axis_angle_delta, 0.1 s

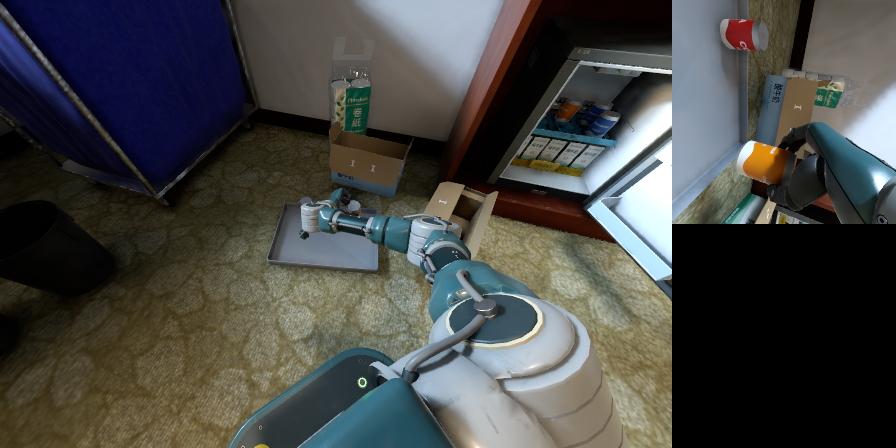R 565 -392 188, -25 -78 -57, 95 -31 0, 47, tips 15 16 125, 24 78 125, 6 77 125, -10 43 56, -22 42 51. Base. Head -32 52. Camera 116 -42 830, 52 -32 -79, -53 -85 0

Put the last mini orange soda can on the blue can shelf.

position: -0.7 1.4 6.6; rotation: -0.16 0.02 0.99 13.7; gripper: 3.2; thumb: 0.0 1.9 -0.3; index: -0.2 -0.9 -0.1; middle: 0.0 -0.9 -0.2; ring: -0.1 0.0 0.0; little: 0.0 0.0 0.0
head: 0.1 0.0
